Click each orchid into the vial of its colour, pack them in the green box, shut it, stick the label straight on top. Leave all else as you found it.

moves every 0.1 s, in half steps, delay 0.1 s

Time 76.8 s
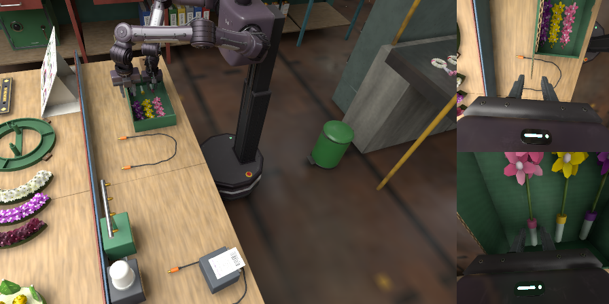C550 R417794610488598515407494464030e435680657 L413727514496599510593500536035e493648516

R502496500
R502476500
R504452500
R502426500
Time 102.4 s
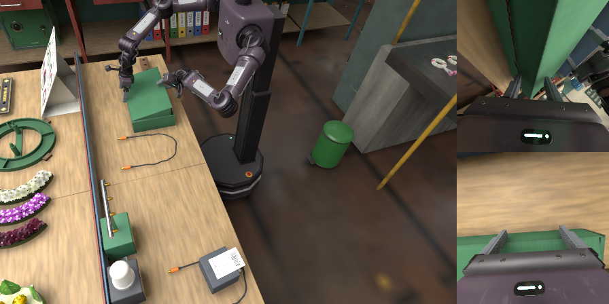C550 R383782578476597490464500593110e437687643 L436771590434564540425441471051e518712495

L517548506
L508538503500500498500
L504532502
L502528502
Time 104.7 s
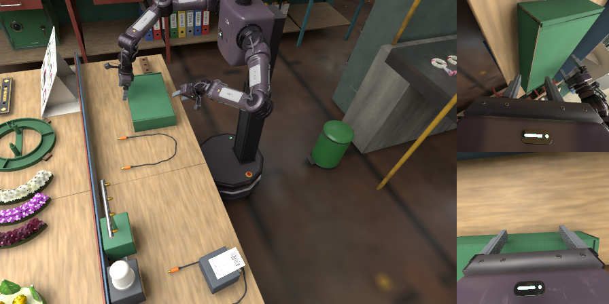C550 R383778577476597491464500593110e437684644 L461767562431564535428439468042e554696481

R502482502 L554492411496496504500
R502480502 L554492411496496502500
R502482504 L554492411496496502500
R500482504 L552492411496496504500e571442530
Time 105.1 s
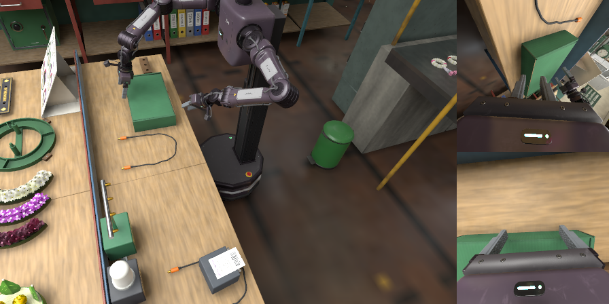C550 R384774577476597491464500593110e437682644 L473766541429563530430436468030e575681483

R500482504 L552492411496494504500e563450535
R500484502 L552492409496494504500e556454536
R502484502 L556494409496496504500e545458535
R502486502 L554492411496496504500
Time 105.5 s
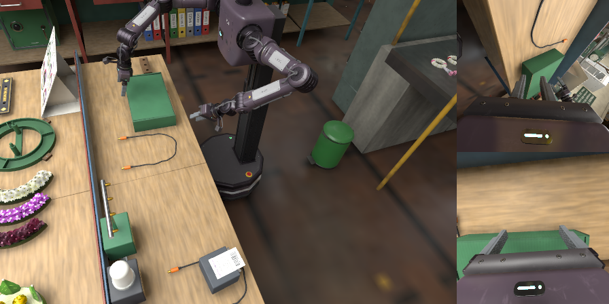C550 R383771577476597491464500593110e436680644 L485764521426562526433433468030e590668491

R502488502 L554492411496496502500
R500488502 L552492411496496502500
R500488502 L552490409496496504500
R502490502 L552490411496496504500
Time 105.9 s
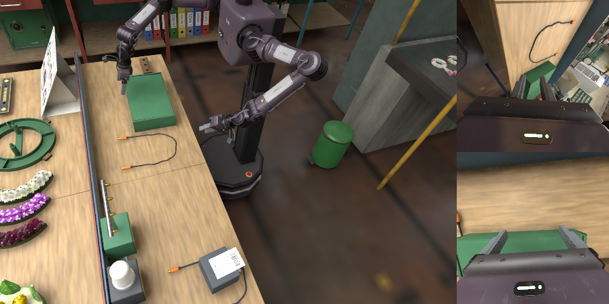C550 R383768577476597491464500593110e436678645 L497762500424562522435431468030e597659498

R502492502 L551492417496496504500
R502492504 L541494434496496502500
R502494504 L529496453498496502500
L516496478
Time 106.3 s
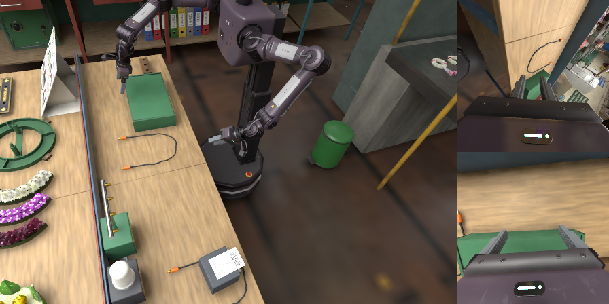C550 R383766577476597491464500593110e436677645 L507761482422560518437429468030e599656501

L506498497
hold
hold
hold
hold
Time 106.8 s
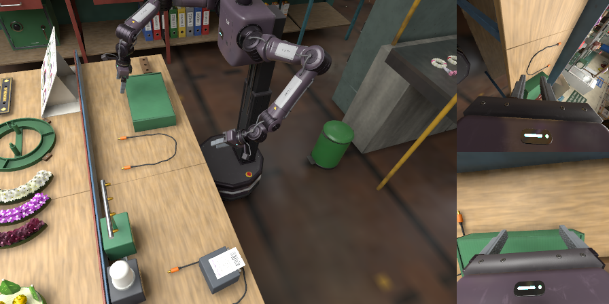C550 R383766577476597491464500593110e436677645 L509761479422560516438428468030e599656502

L500498504
L499498506e504506500
hold
hold
hold
